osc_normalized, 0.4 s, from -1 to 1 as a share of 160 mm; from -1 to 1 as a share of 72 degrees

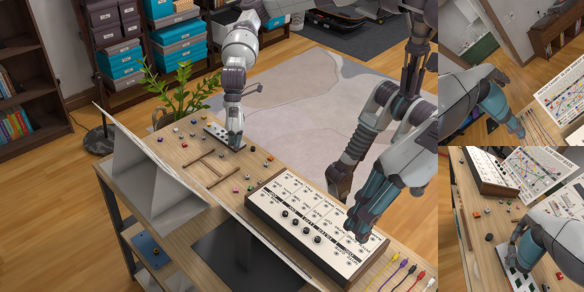R 599 -199 24, -1 0 -100, 62 79 -1, 2, tips 24 42 133, 27 73 135, 9 56 79. L 771 487 483, 0 0 -100, -100 0 0, 119, tips 22 14 152, 30 -130 154, 6 -130 154. Base. Camera 1186 668 936, -38 -65 -66, -86 52 -1

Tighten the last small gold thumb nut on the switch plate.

[-0.012, -0.010, -0.003, 0.001, 0.003, -0.416, 1.00, 0.000, 0.000, 0.000, 0.000, 0.000, 0.000, 0.000, 0.000, 0.000, 0.000, 0.000, 0.000, 0.000, 0.000, 0.000, -1.00, 0.000, 0.000, 0.000, 0.000, 0.000, 0.000, 0.000, 0.000, 0.000, 0.000, 0.000, 0.000]
